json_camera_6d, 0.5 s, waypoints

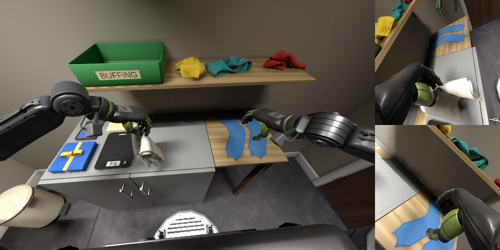R 250 18 498, -10 47 88, -34 -85 41, 60, tips 14 10 124, 21 84 126, 4 84 125, -13 85 122, -28 86 109. L -171 33 466, 1 66 75, -83 43 -36, 0, tips 15 -46 121, 22 -62 125, 4 -62 125, -12 -56 122, -27 -57 109. Base. Camera 1382, 0 -67 -74
{"right": {"position": [0.250, 0.018, 0.498], "rotation": [-0.937, 0.255, -0.240, -0.336, -0.847, 0.411], "gripper": 0.060, "thumb": [0.014, 0.010, 0.124], "index": [0.021, 0.084, 0.126], "middle": [0.004, 0.084, 0.125], "ring": [-0.013, 0.085, 0.122], "little": [-0.028, 0.086, 0.109]}, "left": {"position": [-0.171, 0.033, 0.466], "rotation": [0.557, 0.622, -0.550, -0.830, 0.425, -0.360], "gripper": 0.000, "thumb": [0.015, -0.046, 0.121], "index": [0.022, -0.062, 0.125], "middle": [0.004, -0.062, 0.125], "ring": [-0.012, -0.056, 0.122], "little": [-0.027, -0.057, 0.109]}, "base": [0.000, 0.000, 0.000]}

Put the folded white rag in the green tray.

{"right": {"position": [0.250, 0.018, 0.498], "rotation": [-0.937, 0.255, -0.240, -0.336, -0.847, 0.411], "gripper": 0.060, "thumb": [0.015, 0.009, 0.124], "index": [0.021, 0.085, 0.126], "middle": [0.004, 0.084, 0.125], "ring": [-0.013, 0.085, 0.122], "little": [-0.028, 0.087, 0.109]}, "left": {"position": [-0.220, -0.070, 0.365], "rotation": [0.925, 0.287, -0.248, -0.378, 0.763, -0.525], "gripper": 0.000, "thumb": [0.019, -0.069, 0.109], "index": [0.020, -0.043, 0.118], "middle": [0.004, -0.053, 0.121], "ring": [-0.012, -0.057, 0.121], "little": [-0.027, -0.057, 0.110]}, "base": [0.000, 0.000, 0.000]}
